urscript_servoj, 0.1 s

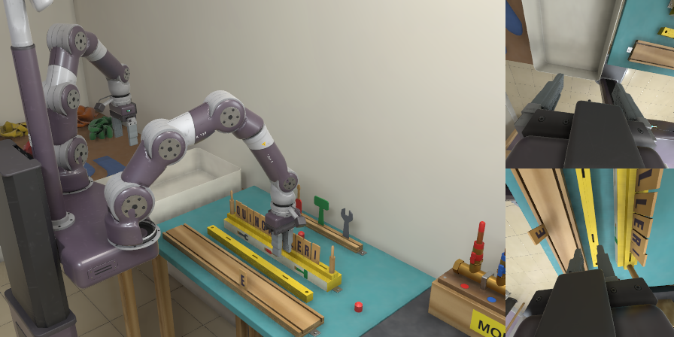R joints 16 38 21 91 -1 31 -105, 454 -305 961, -3 0 -100, 100 0 -3, 28. L joints 30 5 11 116 0 48 -30, 333 347 1150, 0 0 -100, 0 -100 0, 94. Torso joints 804. Base. Camera -475 -1314 1860, 58 70 -42, 76 -64 -2
servoj([0.2817, 0.6642, 0.3744, 1.5851, -0.0176, 0.5481, -1.8385]) # right
rq_move(180) # right
servoj([0.5291, 0.0839, 0.1947, 2.0233, 0.0016, 0.8410, -0.5303]) # left
rq_move(0) # left
set_torso([0.804])
set_base([0.000, 0.000, 0.0000])

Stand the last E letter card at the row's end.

servoj([0.2661, 0.5904, 0.4046, 1.7915, -0.0489, 0.4124, -1.7927]) # right
servoj([0.5288, 0.0716, 0.2214, 2.0090, 0.0022, 0.8405, -0.5306]) # left
set_torso([0.805])
